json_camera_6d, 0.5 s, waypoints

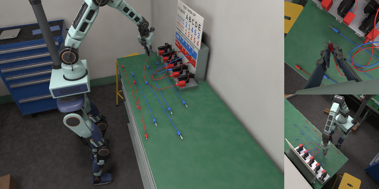R 54 -307 1574, 19 51 84, 90 24 -36, 12. Base. Camera 1772, -6 -77 -64
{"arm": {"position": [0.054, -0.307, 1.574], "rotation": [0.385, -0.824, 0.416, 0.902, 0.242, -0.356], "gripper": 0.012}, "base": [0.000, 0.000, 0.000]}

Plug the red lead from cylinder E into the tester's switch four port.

{"arm": {"position": [0.110, -0.313, 1.476], "rotation": [0.769, -0.622, 0.146, 0.543, 0.516, -0.662], "gripper": 0.000}, "base": [0.000, 0.000, 0.000]}
